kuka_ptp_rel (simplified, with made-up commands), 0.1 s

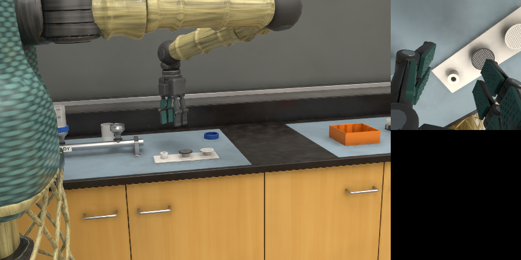R joints 92 71 72 113 84 75 90, 640 -421 1032, 0 0 -100, -74 -67 0, 60. Torso joints 845. Base. Camera -891 -430 1357, 97 -4 -23, -5 -100 -4

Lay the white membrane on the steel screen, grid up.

PTP_REL {A1 -0.09, A2 1.64, A3 -0.71, A4 -0.52, A5 -0.48, A6 -0.74, A7 -1.90}
